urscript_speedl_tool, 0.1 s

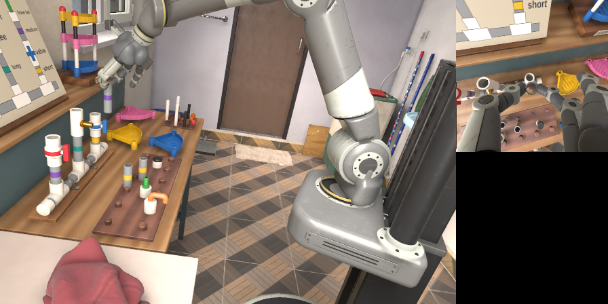R -318 270 970, -54 82 20, 29 -4 96, 17, tips 0 -23 175, 30 95 177, 0 18 178, -30 95 177. Base. Camera 544, 7 42 91, 99 -15 0

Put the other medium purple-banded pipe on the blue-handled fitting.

speedl(in_tool([0.093, -0.010, 0.083, 0.00, 0.00, 0.00]), a=5)
rq_move(252)
set_thumb([0.000, 0.000, 0.000])
set_index([0.000, 0.000, 0.000])
set_middle([0.000, 0.000, 0.000])
set_ring([0.000, 0.000, 0.000])
set_base([0.000, 0.000, 0.00])
